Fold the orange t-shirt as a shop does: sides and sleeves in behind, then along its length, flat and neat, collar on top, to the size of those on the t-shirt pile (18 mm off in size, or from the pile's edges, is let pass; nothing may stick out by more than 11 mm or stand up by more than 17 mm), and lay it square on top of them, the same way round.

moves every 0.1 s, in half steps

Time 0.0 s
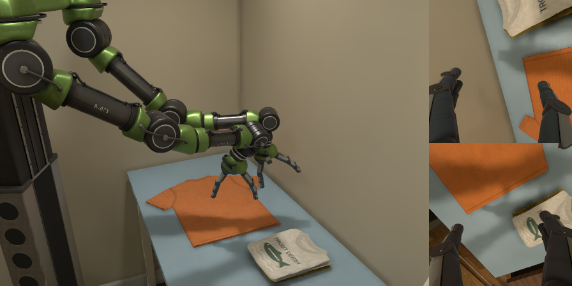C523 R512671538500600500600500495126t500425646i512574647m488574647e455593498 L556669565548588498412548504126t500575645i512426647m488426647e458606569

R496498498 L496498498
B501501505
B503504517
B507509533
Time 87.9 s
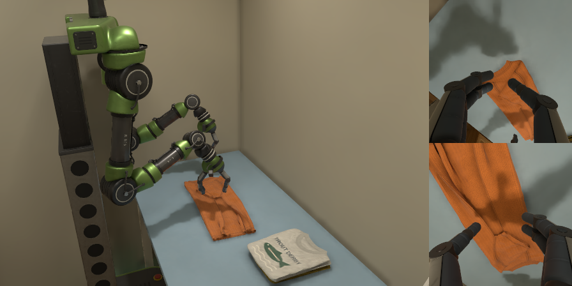C523 R493695589500600501400500505067t500459645i512543646m488542646e411659537 L486682663496600500594504466024t500521646i512480646m488480646e395662655

R497502435498530499500t500502500i500496500m500496500 L539506417498526495500
R495502438498530499500t500499500 L539508417498526495500
R496502441500530500500t500502500i500496500m500497500 L537508416500524496500
R496504443500528500500t500505500m500496500 L538510414500524496500
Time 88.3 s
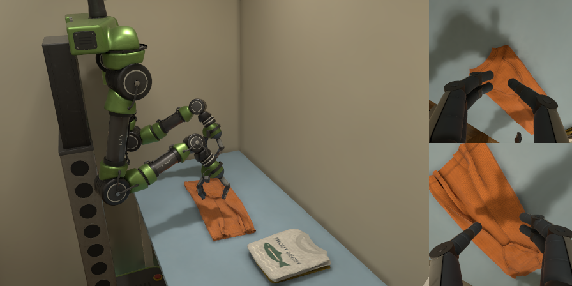C523 R493696578500600500403500522063t500459645i512540646m488540646e405658536 L493683649498600500588502452024t500521646i512480646m488480646e399661655

R497502444500528500500t500503500i500497500 L536510413500524496500
R498502448500528500500t500505500i500496500m500496500 L536510413499524497500
R499502451500528500500t500512498i500490499m500490499 L536510413499524497500
R499502455498528499500t500502500i500498500m500498500 L534510412499524497500
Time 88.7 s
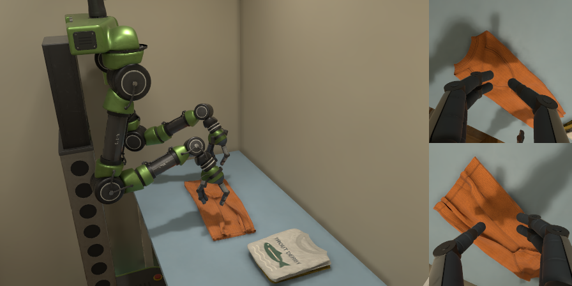C523 R493697569500600501408500538048t500468645i512533646m488533646e401657537 L499685634499600500580501440024t500521646i512480646m488480646e405661653

R498502457498526499500t500509498i500493499m500493499 L532510411499524497500
R499504460498526499500t500498501i500500501m500500501 L532510411499524497500
R498504462500526500500t500500501i500497501m500498501 L531512409500524500500
R498504462500526500500t500502500i500498500m500498500 L533512410498522499500
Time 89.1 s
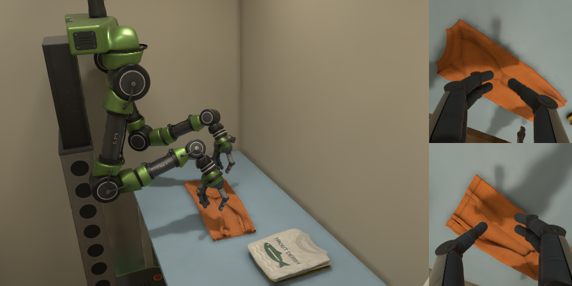C523 R493697562500600500415500552046t500468645i512531647m488531647e399657538 L505687618500600501571501429024t500521646i512480646m488480646e412659650

R499504464500524500500t500502501i500497500m500497500 L531514409498522499500
R499504464500524500500t500505499i500496499m500496499 L531516409498522499500
R498506466500524500500t500502500i500497500m500497500 L532516407498522499500
R498506466500524500500t500505499i500496499m500496499 L534518408500522500500
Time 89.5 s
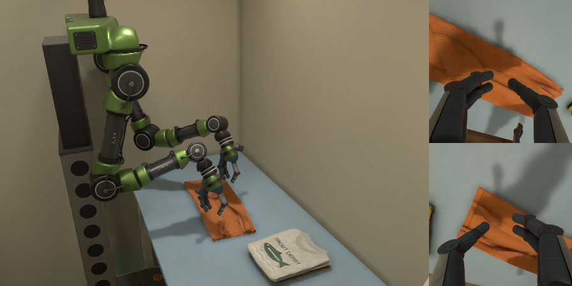C523 R493698556500600501423500564038t500473645i512527646m488527646e398656541 L511690603500600500561500421024t500521646i512480646m488480646e420656644

R497506468498524499500t500501501i500498501m500498501 L534518408500522500500
R499506469498524499500t500503500i500498500m500498500 L532520407500522500500
R500508471500522500500t500508498i500493499m500493499 L532520407498522499500
R499508473500522500500t500502500i500498500m500498500 L530522406498522499500
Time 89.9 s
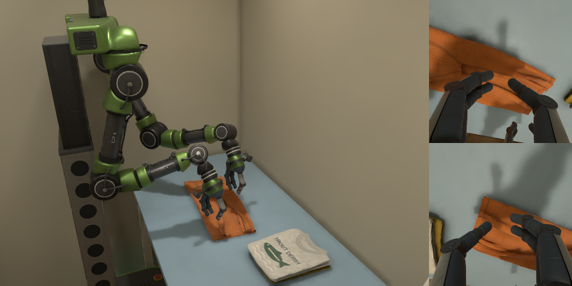C523 R493700551501600501432500574028t500478644i512523646m488523646e398657543 L516694587499600501550501414024t500521646i512480646m488480646e429652637

R498508475500522500500t500506499i500495499m500495499 L532522407499522497500
R499506478500522500500t500499501i500500501m500500501 L531522404499520497500
R499506478500522500500t500504499i500496499m500496499 L530522406498520499500
R499508482500520500500t500499500i500500501m500500501 L528522411498518499500
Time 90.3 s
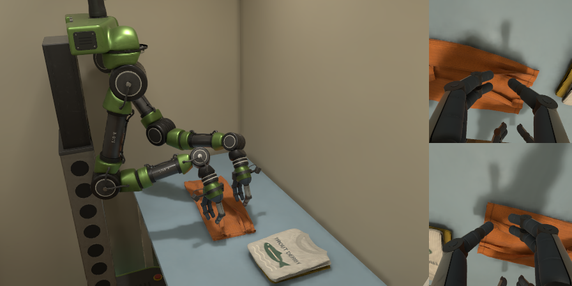C523 R493701547500600501443500582023t500480644i512521646m488521646e398657545 L522698570499600501539501408024t500521646i512480646m488480646e438644629

R500508485497518501500t500504499i500497499m500497499 L524520419498518499500
R501506489498514499500t500499501i500501500m500501500 L521518430498514499500
R500504491500512500500t500502500i500498500m500498500 L518516438498512499500
R498504495500510500500t500498501i500500501m500500501 L514512451498510499500
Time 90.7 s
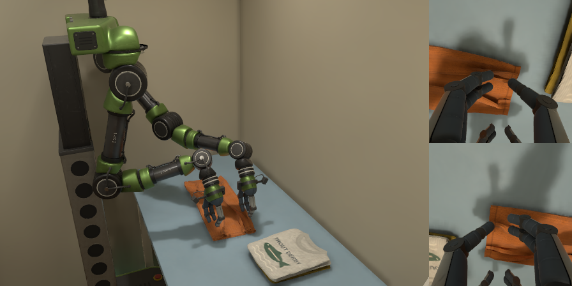C523 R493702545501600500449500586022t500481644i512520646m488520646e399657546 L525702559499600500532501405024t500521646i512480646m488480646e447634620

R497502497500508500500t500502500i500497500m500497500 L510508460499508497500
R496502498500506500500t500498501i500500501m500501500 L506506472501506498500
R498500499500504500500t500498501i500501500m500501500 L502502481
L500500491500502500500
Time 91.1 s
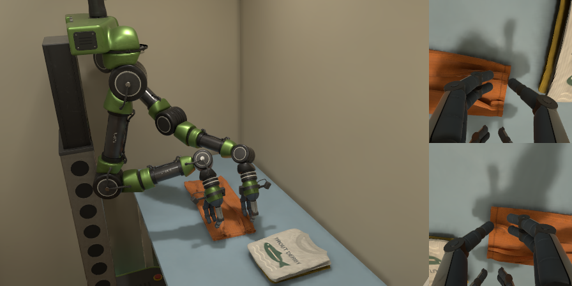C523 R493703544500600500453500588023t500480645i512520647m488520646e400658546 L527703553500600501528501404024t500521646i512480646m488480646e451627615

hold
hold
R497498501
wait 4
R497498503 L498498504
hold
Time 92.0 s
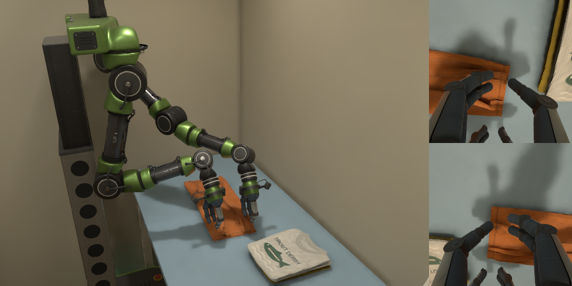C523 R493703544500600500453500588024t500479646i512520646m488520646e400658546 L527703553500600500528500404024t500521646i512480646m488480646e451627615

hold
hold
R497502501 L497502501
R497506501500502500500 L497506501
R498514499 L497512501498502499500
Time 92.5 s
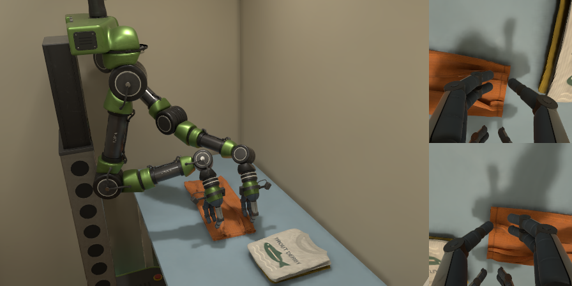C523 R493703544500600500453500588024t500479646i512520646m488520646e400658546 L527704553500600500528501404024t500521646i512480646m488480646e452626615

R500520500500504500500 L499518502
R500524500500504500500 L499524502
R498528499498506499500 L500526500
R498528499 L498526499500502500500
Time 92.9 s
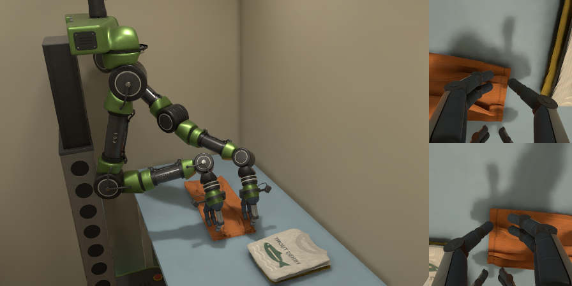C523 R493707544500600500455500589024t500479646i512520646m488520646e400658546 L527708553500600500527500404024t500521646i512480646m488480646e454623614

R498528499500504500500 L497524501
R498526499 L497518501e529444485
R498524499500502500500 L497510503e526450488
R498516499 L497504503e515464491
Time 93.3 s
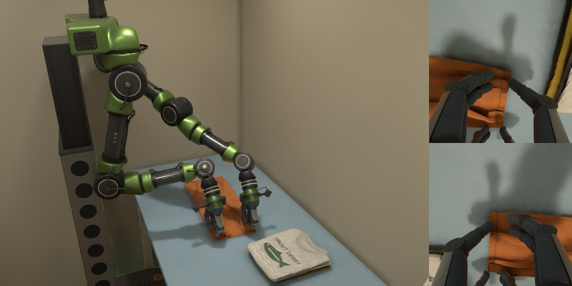C523 R493712544500600500457500590024t500479646i512520646m488520646e400658547 L528712553500600500526500403024t500521646i512480646m488480646e459615611

Le508480497
R499502502
hold
hold
hold
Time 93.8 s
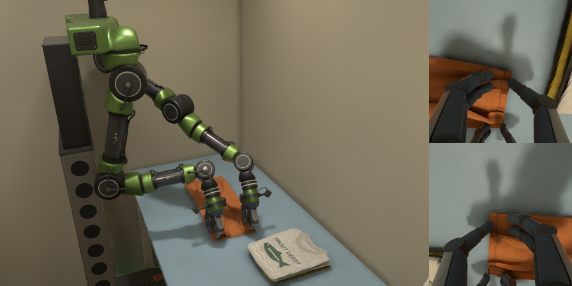C523 R493714544500600500457500590024t500479646i512520646m488520646e401658547 L528712553500600500526500403024t500521646i512480646m488480646e460613610

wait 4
R497500501 L497500503
R497502501 L496500505
R497504501
L497498503
